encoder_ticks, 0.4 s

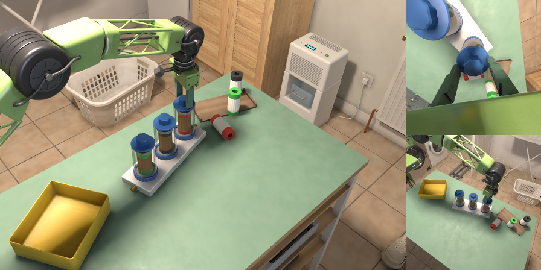R joints -4 55 55 0 70 15, 1098 68 180, 0 0 -100, 19 98 0, 58. Torso joints 658. Base. Camera 409 -748 1054, 50 52 -69, 74 -67 3
2005,2674,2673,2049,2844,2216,58,658,0,0,2048

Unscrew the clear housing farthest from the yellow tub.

2005,2675,2677,2049,2840,2216,30,658,0,0,2048
